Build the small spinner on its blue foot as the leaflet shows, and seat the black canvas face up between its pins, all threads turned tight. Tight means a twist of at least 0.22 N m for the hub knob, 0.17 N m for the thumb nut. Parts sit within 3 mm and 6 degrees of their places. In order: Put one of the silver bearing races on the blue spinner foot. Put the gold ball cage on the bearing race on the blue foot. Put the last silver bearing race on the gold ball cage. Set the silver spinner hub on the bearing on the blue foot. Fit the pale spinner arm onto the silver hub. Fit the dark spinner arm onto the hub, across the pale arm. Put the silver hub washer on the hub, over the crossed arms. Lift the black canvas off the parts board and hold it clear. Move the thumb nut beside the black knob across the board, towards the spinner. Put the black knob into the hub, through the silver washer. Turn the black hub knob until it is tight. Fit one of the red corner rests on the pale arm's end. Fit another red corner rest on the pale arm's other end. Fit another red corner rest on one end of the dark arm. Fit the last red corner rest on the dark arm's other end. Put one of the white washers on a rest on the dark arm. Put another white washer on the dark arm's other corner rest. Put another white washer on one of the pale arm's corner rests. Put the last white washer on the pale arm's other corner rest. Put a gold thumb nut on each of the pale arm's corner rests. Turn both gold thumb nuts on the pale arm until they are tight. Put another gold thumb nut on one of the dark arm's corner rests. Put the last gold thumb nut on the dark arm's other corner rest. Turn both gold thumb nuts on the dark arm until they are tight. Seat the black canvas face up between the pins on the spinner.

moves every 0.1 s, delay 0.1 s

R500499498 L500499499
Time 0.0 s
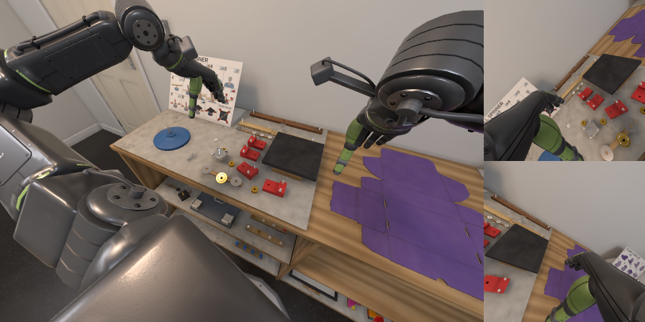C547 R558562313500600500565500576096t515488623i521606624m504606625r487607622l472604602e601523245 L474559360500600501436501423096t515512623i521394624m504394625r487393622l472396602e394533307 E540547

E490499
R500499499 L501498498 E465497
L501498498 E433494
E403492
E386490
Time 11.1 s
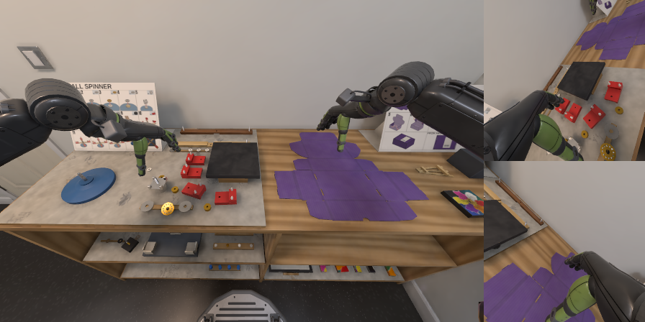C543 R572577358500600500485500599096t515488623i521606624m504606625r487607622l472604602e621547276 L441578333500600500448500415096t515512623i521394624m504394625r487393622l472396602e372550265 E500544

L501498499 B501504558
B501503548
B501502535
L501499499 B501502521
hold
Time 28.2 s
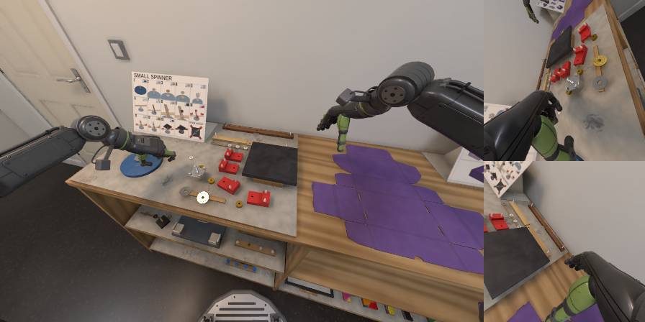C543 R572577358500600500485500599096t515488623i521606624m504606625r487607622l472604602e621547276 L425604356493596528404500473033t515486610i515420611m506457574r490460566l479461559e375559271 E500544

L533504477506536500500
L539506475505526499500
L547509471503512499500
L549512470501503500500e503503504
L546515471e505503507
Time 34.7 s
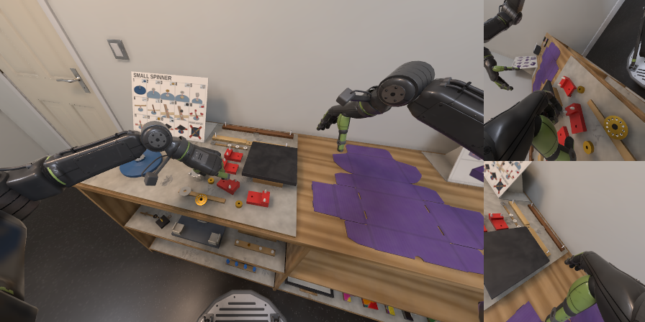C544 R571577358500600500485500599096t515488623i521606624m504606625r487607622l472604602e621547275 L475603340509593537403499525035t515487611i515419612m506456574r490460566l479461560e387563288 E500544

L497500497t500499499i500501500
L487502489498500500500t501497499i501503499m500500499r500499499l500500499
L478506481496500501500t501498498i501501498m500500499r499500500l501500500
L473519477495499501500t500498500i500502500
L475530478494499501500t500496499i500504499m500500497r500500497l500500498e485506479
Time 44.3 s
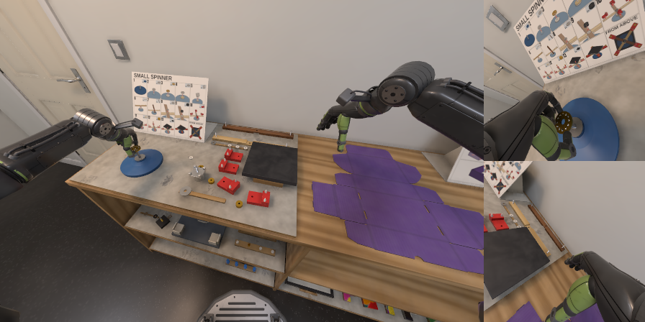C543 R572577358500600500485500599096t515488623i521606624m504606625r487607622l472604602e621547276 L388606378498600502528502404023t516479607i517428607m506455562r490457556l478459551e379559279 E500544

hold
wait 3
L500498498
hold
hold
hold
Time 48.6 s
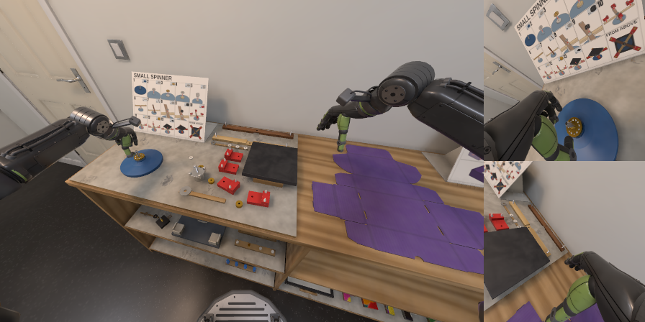C543 R572577358500600500485500599096t515488623i521606624m504606625r487607622l472604602e621547275 L388606378500600501528501404034t515487609i515420610m506456577r490460566l478461559e379560278 E500544

hold
hold
hold
Lt500502504i500496505m500500504
Lt502508511i502488512m499495522
Lt500517514i504480513m499472543
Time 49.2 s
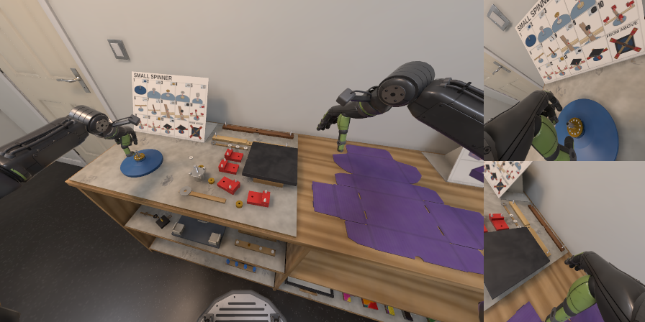C544 R572577358500600500485500599096t515488623i521606624m504606625r487607622l472604602e621547275 L388605378500600501528501404036t515488611i515417614m506457577r490460566l478461559e379559278 E500544

Lt500521509i507483508m500448543
Lt501516503i506488502m501445526
Lt501508500i504497501m501466507
Lt499503500i502498500m501484500
Lt498502500
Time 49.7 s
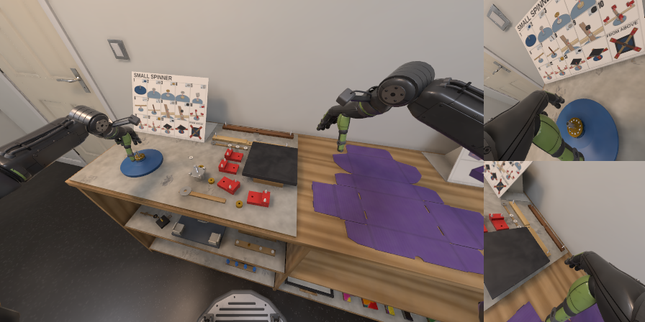C544 R572577358500600500485500599096t515488623i521606624m504606625r487607622l472604602e621547275 L388605378500600501528501404096t517511623i523395625m506398625r490460566l478461559e379559278 E500544

hold
hold
L512492491t500488501i500508501m500509500
L525486482t500484501i500512501m500513500e494492492
L536486474t500486501i500513500m500512500
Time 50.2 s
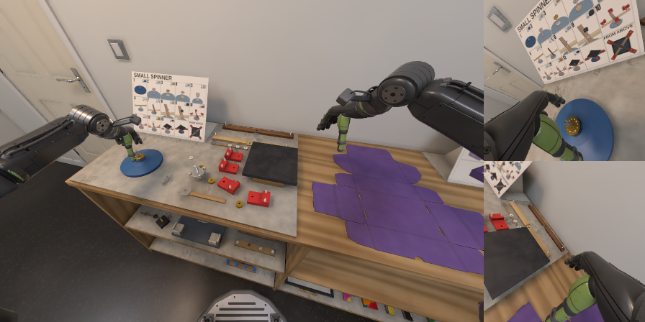C544 R572577358500600500485500599096t515488623i521606624m504606625r487607622l472604602e621547275 L392603375501600501528501404091t515505624i523400626m506399625r490460566l478461559e379559277 E500544

L544490469499501500500t500488500i500511500m500512500
L547495467t500493500i500511500m500512500
L547497467t500494500i500505500m500505500
L548501467t500496500i500504500m500505500
L548503468t500498500i500501500m500501500e504499507
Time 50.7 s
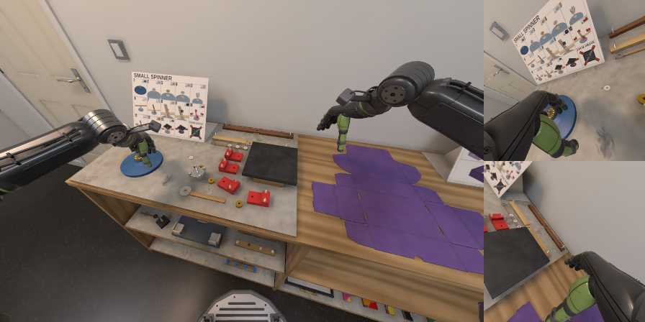C543 R572577358500600500485500599096t515488623i521606624m504606625r487607622l472604602e621547276 L416600359500600501527501404060t515490624i523416625m506415625r490460566l478461559e376557273 E500544

L547506468t500494500i500503500m500504500r500500498l500500499e507500511
L546509468t500499500i500501500m500501500r499500500l501500500e508503513
L542514470t500494500i500503500m500503500r500500499l500500499
L537518474t500502500i500501500m500501500r500500501l500500501
L527520481t500502500m500500501
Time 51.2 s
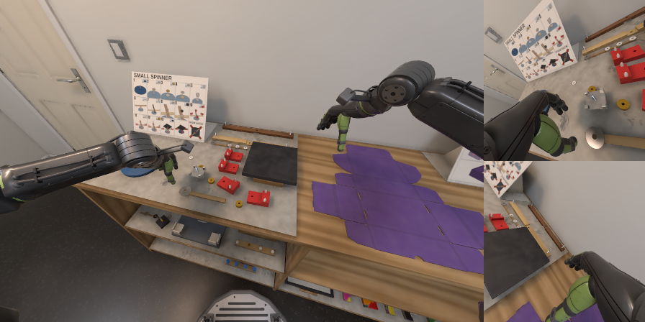C543 R572577358500600500485500599096t515488623i521606624m504606625r487607622l472604602e621547276 L440606343500600501527501404051t515485624i523419626m506419625r490460565l479461559e379558279 E500544

L517519487m500499500
L507511493
L501503498
hold
L500499499
L500500499
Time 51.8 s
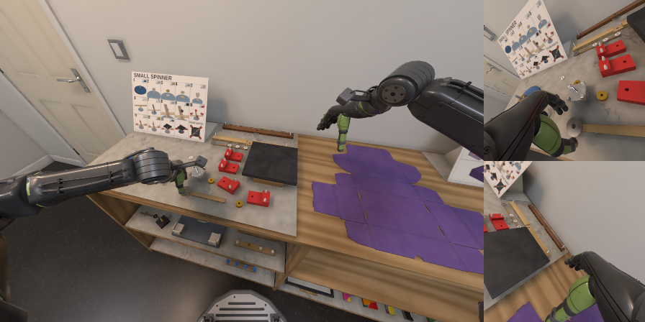C543 R572577358500600500485500599096t515488623i521606624m504606625r487607622l472604602e621547276 L447612338500600501527501404054t515488624i523419626m506419625r490460566l478461560e383562283 E500544

L500506500
L499513500
L499515500
L499513499
L500509499
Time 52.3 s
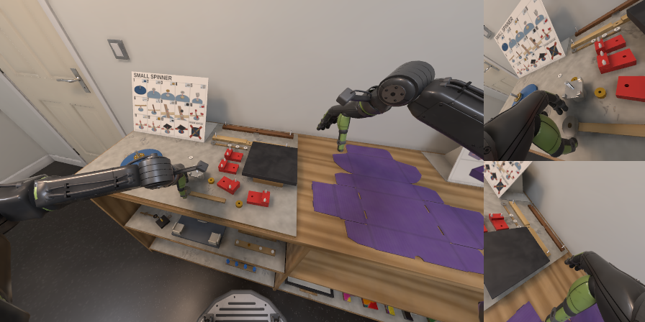C543 R572577358500600500485500599096t515488623i521606624m504606625r487607622l472604602e621547276 L446618339500600501527501404054t515488624i523419626m506419625r490460566l478461560e383565282 E500544

L500506499
L500502499500499500500
hold
L500499499500500500500
hold
L499499499t500495500i500505500m500505500
hold
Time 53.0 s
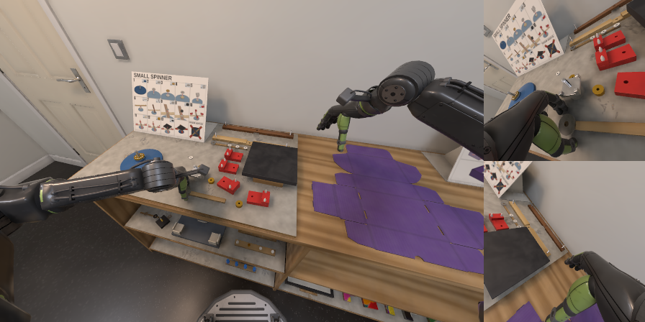C543 R572577358500600500485500599096t515488623i521606624m504606625r487607622l472604602e621547276 L447620339500600500528500404054t515488624i523419626m506419625r490460566l478461560e383566283 E500544

Lt500495500i500505500m500505500
Lt500496500i500505500m500505500
Lt500496500i500505500m500505500
Lt500496500i500506500m500505500
Lt500496500i500506500m500505500
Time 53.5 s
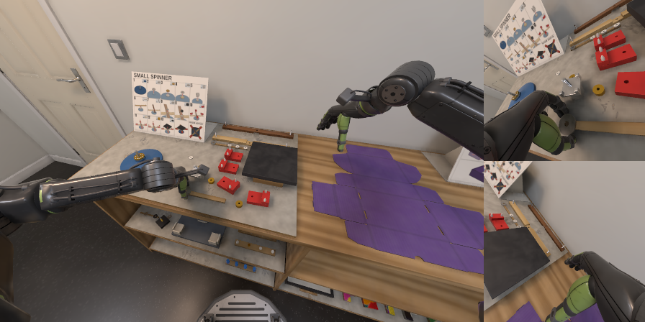C543 R572577358500600500485500599096t515488623i521606624m504606625r487607622l472604602e621547276 L446620339500600500528500404039t515481625i523427626m506427625r490460566l478461560e383566283 E500544

Lt500501500i500506500m500501500
Lt500496499i500502499m500501499
Lt501490498i500502499m500502499r500500498l501500498
Lt501485497i500503498m500505498r500500497
L500495499t501488498i499505499l501500497e500496501
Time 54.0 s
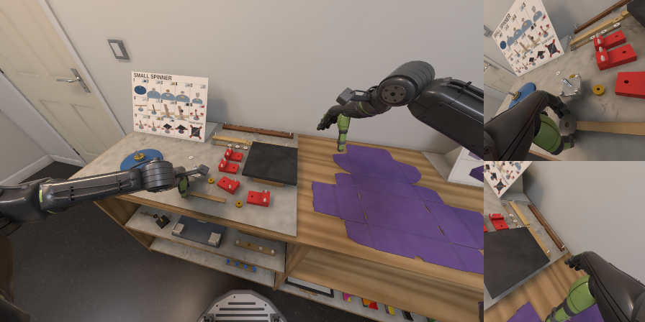C543 R572577358500600500485500599096t515488623i521606624m504606625r487607622l472604602e621547276 L446620339500600500528500404036t515480624i524430625m506429625r490460566l479461559e383566283 E500544

L500490499t501489498i499507498m500506498r500500497e501493502
L500483500i499507499m500506499r500500497l501500498e499492501
L500478499r500500497l501500498e499490501
L499478499m500505499r500500497l500500498
L499483499
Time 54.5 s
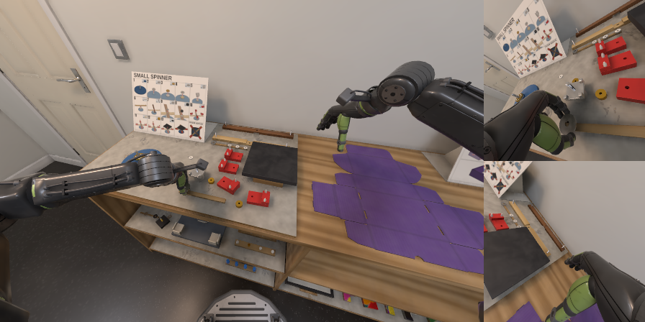C543 R572577358500600500485500599096t515488623i521606624m504606625r487607622l472604602e621547276 L447614339500600501528501404034t515479624i524430625m506430625r490460561l479461555e383563283 E500544

L500491499r500499497l500500498
hold
hold
Lr499499498l500499499
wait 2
Lr500498499l500499499
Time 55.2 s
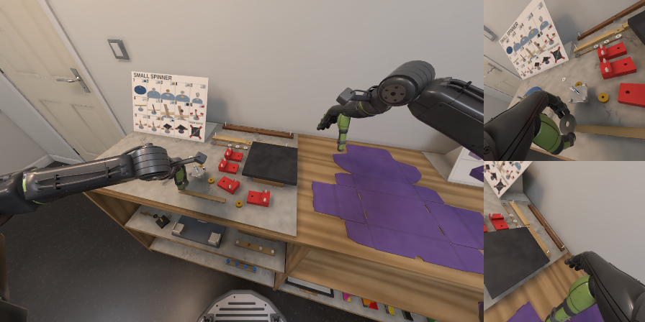C543 R572577358500600500485500599096t515488623i521606624m504606625r487607622l472604602e621547276 L446610339500600500528500404034t515479624i524430625m506430625r490459556l478459552e383561283 E500544

L499499500
hold
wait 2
L491488505
L480477512
L469474520
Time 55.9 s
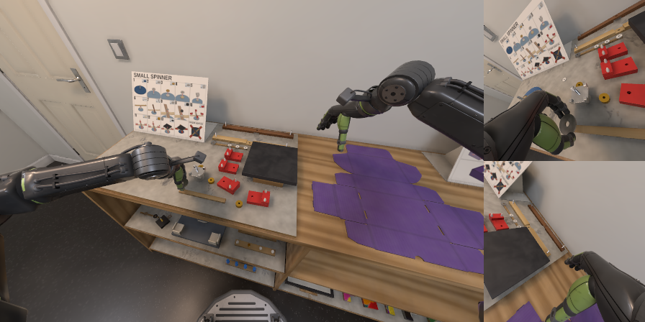C544 R572577358500600500485500599096t515488623i521606624m504606625r487607622l472604602e621547276 L445608340500600500528500404034t515479624i524430625m506430625r490457556l478459551e382560282 E500544

L460477526
L455483529500500501500
L453487530
L453491530501500501500e495494493
L454494531
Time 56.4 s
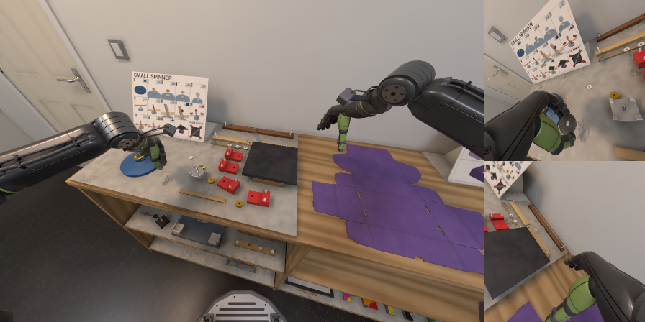C543 R572577358500600500485500599096t515488623i521606624m504606625r487607622l472604602e621547276 L424598354499600500528500404034t515479624i524430625m506430625r490457556l478459551e377556275 E500544

L454497531501500501500
L454500530
L456503529
L460506526501500501500
L470509520
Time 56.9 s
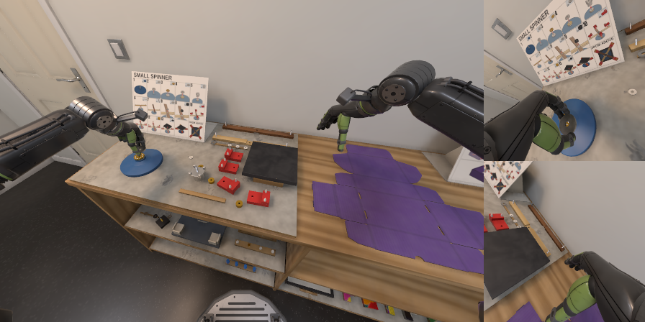C544 R572577358500600500485500599096t515488623i521606624m504606625r487607622l472604602e621547276 L398597371499600500527500404034t515479624i524430625m506430625r490457556l478459551e377556276 E500544

L480510513
L491506506
L498501501
hold
hold
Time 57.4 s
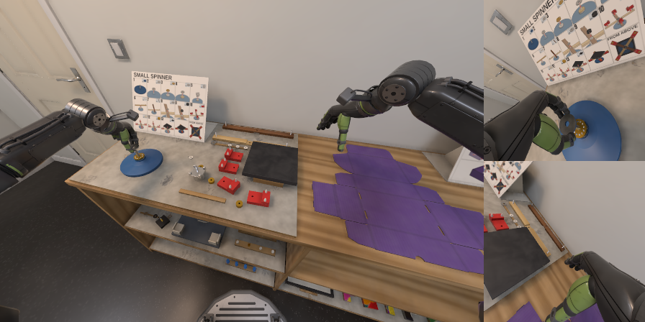C544 R572577358500600500485500599096t515488623i521606624m504606625r487607622l472604602e621547275 L388601378498600501527501404034t515479624i524430625m506430625r490457556l478459551e380557279 E500544

hold
hold
L501499499
Lt502489498
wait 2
L501503499
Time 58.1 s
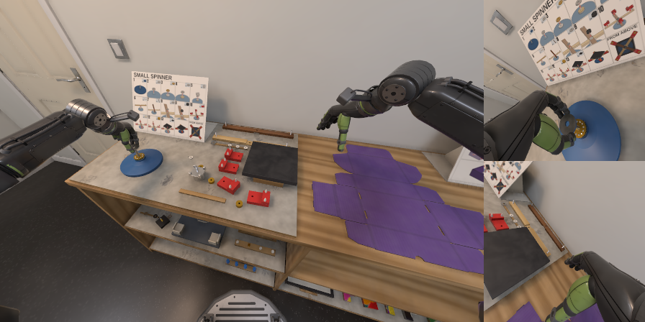C544 R572577358500600500485500599096t515488623i521606624m504606625r487607622l472604602e621547275 L388601378498600501527502404034t516479624i524430625m506430625r490457556l478459551e380557279 E500544

L501506499
L501506499
L501504499
L501504499
L500505499
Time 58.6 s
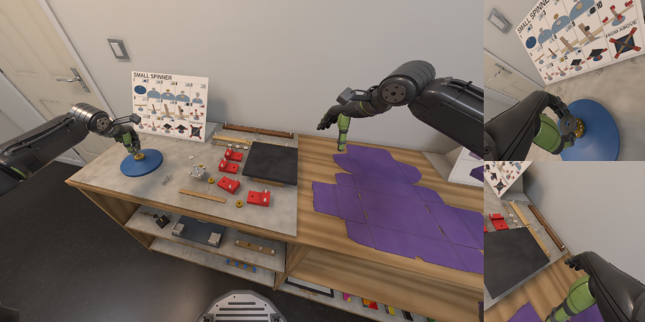C544 R572577358500600500485500599096t515488623i521606624m504606625r487607622l472604602e621547275 L389604378498600501527501404034t516479624i524430625m506430625r490457556l478459551e380558279 E500544

L500508499
L500511499e501501501
L501512499
L501509499
L501507499
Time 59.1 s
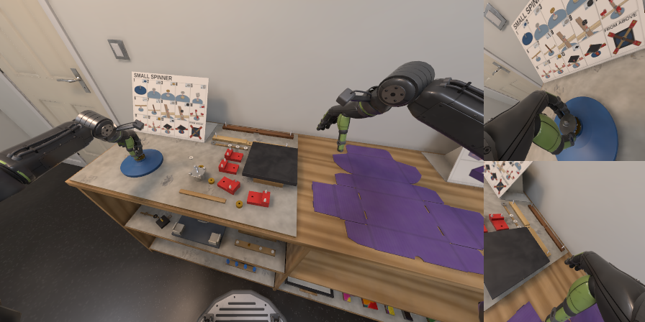C544 R572577358500600500485500599096t515488623i521606624m504606625r487607622l472604602e621547275 L389610378498600501527501404034t516479624i524430625m506430625r490457556l478459551e380560279 E500544

L500504499
L500502499
hold
L501499499
hold
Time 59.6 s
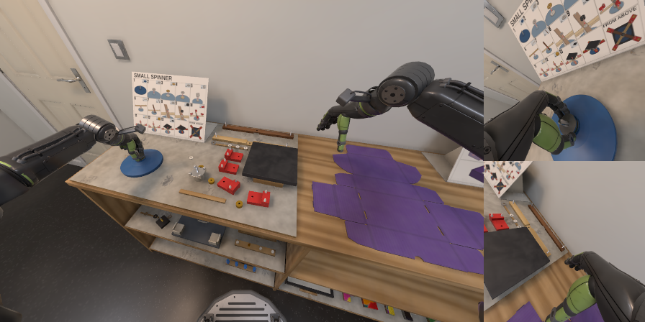C544 R572577358500600500485500599096t515488623i521606624m504606625r487607622l472604602e621547275 L389613378498600501527502404034t516479624i524430625m506430625r490457556l478459551e380561279 E500544

hold
Lt500492499i499505499m500504499
Lt500497500i500502500m500501500
Lt500501500i500499500m500499500
Lt500503500i500497500m500497500
Lt501505500i500495500m500495500
